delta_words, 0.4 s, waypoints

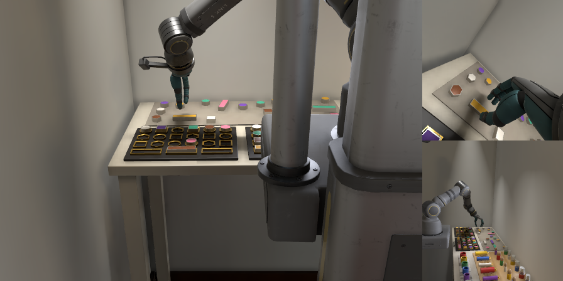R -85 373 1049, 0 100 0, 8 0 100, 27, tips 12 19 105, 18 59 105, 3 59 106. Base. Camera 430, -1 42 91, 100 2 0

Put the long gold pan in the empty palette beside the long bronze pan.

R right 4 down 3 away 5 ccw 3 open 1t500500500i500500500m500500500 B500500500
